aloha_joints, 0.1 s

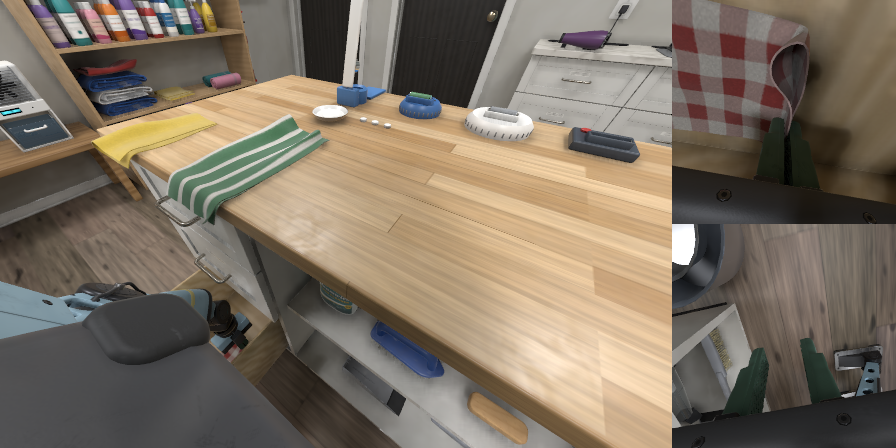R joints 20 116 -47 136 41 -27 -20, 239 -459 509, 0 -1 -100, -100 0 0, 31. L joints 55 48 -70 47 113 -31 -123, 323 470 183, 4 -26 -97, 100 -1 4, 3. Torso joints 161. Base. Head 35 44. Camera 261 47 1053, 59 41 -69, 57 -82 0
[0.959, 0.838, -1.229, 0.821, 1.968, -0.538, -2.152, 0.03, 0.341, 2.022, -0.815, 2.370, 0.721, -0.478, -0.347, 0.28, 0.161, 0.000, 0.000, 0.000, 0.612, 0.767]

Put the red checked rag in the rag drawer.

[0.973, 0.800, -1.211, 0.754, 1.976, -0.561, -2.188, 0.02, 0.341, 2.022, -0.815, 2.370, 0.721, -0.478, -0.347, 0.28, 0.161, 0.000, 0.000, 0.000, 0.613, 0.768]
